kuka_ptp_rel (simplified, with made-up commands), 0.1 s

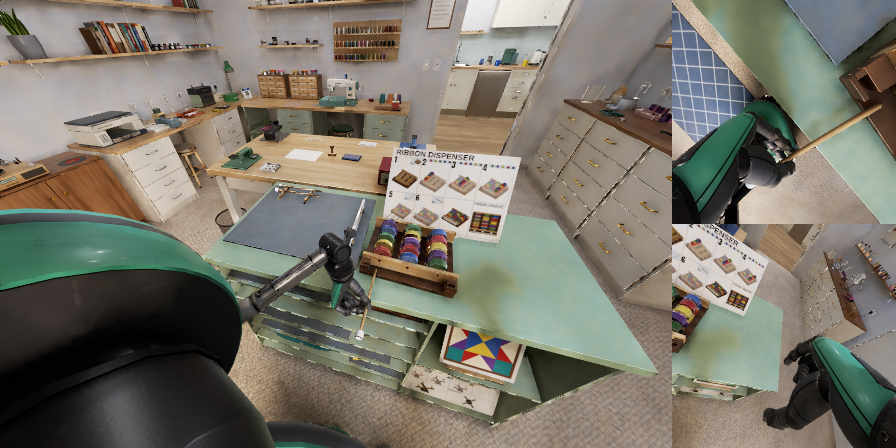R joints -22 130 34 111 98 -53 49, 518 -236 389, -1 0 -100, 100 1 -1, 46, tips 15 5 124, 15 89 126, 7 44 74, -10 40 66, -22 39 60. L joints 2 29 -11 108 42 -97 128, 406 187 23, 17 -75 -63, 24 -59 77, 4, tips 15 -37 125, 24 -55 126, 6 -57 126, -10 -41 60, -21 -40 55. Torso joints 375. Base. Head 36 38. Camera 106 51 595, 61 46 -64, 59 -81 -2

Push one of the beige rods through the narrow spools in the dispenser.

R: GRIP(47.1)
L: PTP_REL {A1 0.57, A2 0.02, A3 0.21, A4 0.59, A5 0.32, A6 -1.08, A7 0.43}
L: GRIP(0.0)
